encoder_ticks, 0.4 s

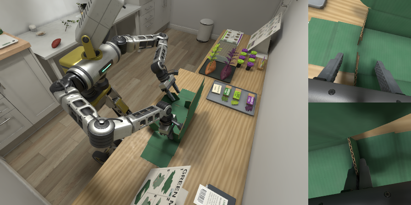R joints 93 25 -107 90 -103 69 -106, 523 -90 804, 28 -2 -96, -7 -100 0, 2. L joints 78 55 -89 131 40 -75 76, 454 164 854, 64 -7 -76, -11 -99 0, 65. Torso joints 313. Base. Camera 600 -515 1552, -26 61 -75, 92 40 1
3110,2330,836,3077,872,2838,842,2,2938,2670,1031,3536,2505,1191,2915,65,313,0,0,2048

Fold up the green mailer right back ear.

3099,2325,833,3064,879,2833,830,4,2898,2626,991,3437,2447,1258,2912,53,314,0,0,2048
